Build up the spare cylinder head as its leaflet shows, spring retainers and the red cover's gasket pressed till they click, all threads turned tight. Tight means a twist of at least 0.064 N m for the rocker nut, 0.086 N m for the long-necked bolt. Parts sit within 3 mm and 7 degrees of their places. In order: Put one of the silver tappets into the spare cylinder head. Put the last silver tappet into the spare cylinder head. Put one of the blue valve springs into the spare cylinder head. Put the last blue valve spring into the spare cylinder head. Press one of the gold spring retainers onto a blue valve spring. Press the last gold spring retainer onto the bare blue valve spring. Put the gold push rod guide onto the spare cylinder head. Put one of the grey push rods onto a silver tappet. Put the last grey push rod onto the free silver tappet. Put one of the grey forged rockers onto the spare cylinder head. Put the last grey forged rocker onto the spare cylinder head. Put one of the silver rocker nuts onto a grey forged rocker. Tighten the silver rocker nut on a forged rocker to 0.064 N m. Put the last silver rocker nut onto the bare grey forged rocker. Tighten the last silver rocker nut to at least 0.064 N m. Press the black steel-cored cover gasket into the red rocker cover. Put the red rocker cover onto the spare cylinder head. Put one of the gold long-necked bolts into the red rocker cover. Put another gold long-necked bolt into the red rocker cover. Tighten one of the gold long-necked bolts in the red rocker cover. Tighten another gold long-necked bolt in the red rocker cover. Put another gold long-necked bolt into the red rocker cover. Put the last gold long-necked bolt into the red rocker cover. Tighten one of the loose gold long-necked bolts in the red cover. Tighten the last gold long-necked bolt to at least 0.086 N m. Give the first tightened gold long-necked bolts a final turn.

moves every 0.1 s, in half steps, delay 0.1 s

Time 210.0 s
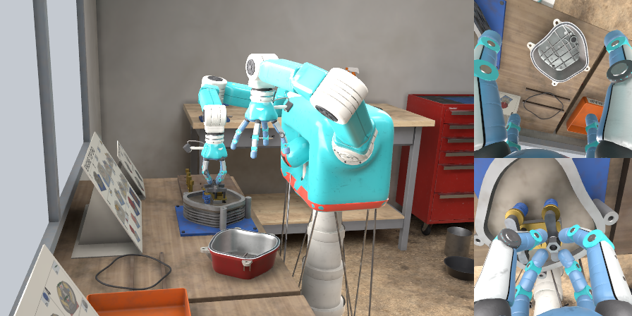C515 R485625654499600498549502587022t500482623i518500623m500518623r483500623e480562726 L519579583500600500597500475126t500573623i573500623m500427623r427500623e557535522

R503498500500436500500
R500498500500478500500
hold
hold
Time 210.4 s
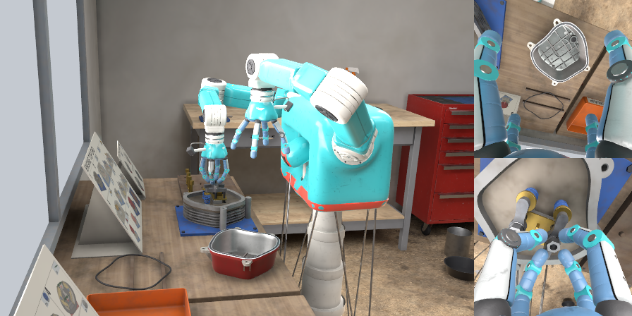C515 R485625654500600498522502597022t500482623i518500623m500518623r483500623e480563727 L519579583500600500597500475126t500573623i573500623m500427623r427500623e557535522

R503498500500504500500t500504500i496500500m500497500r504500500
R503498500500506500500t500505500i495500500m500496500r505500500
R503498500500506500500t500505500i495500500m500496500r505500500
R501496501500508500500t500505500i494500500m500496500r506500500
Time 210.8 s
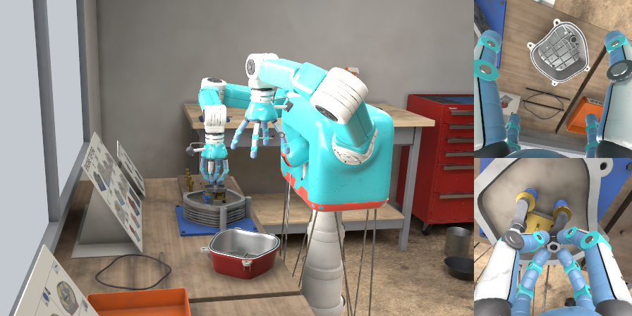C515 R485625654500600498526502597014t500487623i514500624m500515623r486500623e480563726 L519579583500600500597500475126t500573623i573500623m500427623r427500623e557535522

R501496501500508500500t500505500i499500499m500496500r506500499
R501498501500512500500t500500499m500495500r501500499
R501498501500540500500t500503498i494500497m500497498r506500497e501490499
R501498501500572500500t500508496i486500494m500491495r512500494
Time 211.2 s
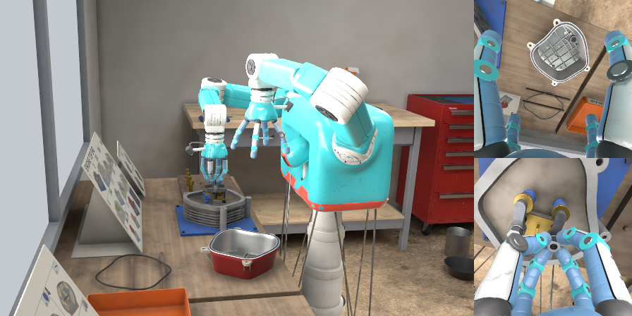C515 R485625654500600498541502591011t500488623i514500623m500512624r487500624e480563727 L519579583500600500597500475126t500573623i573500623m500427623r427500623e557535522

R500498500500594500500t500511495i484500493m500488493r516500492
R501498501501604499500
R501498501501608499500i485500492m500488493
R501498501501610499500t500510494i483500491m500486492r517500490e501488499
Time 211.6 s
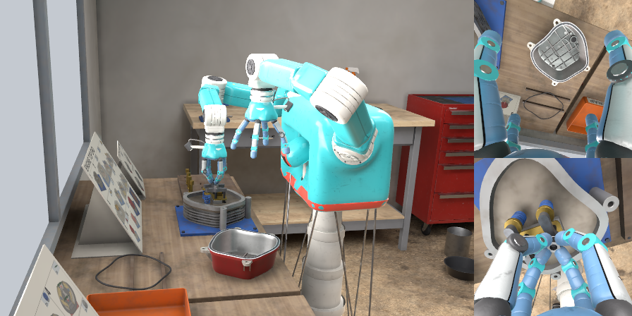C515 R485625654499600498592501538009t500489623i512500624m500512623r488500624e481562726 L519579583500600500597500475126t500573623i573500623m500427623r427500623e557535522

R503498503500610500500t500511493i481500489m500484490r519500489
R503498503500608500500t500512493i480500489m500483490r520500488
R503496503501608499500e501490499
R504496501500610497500i481500489
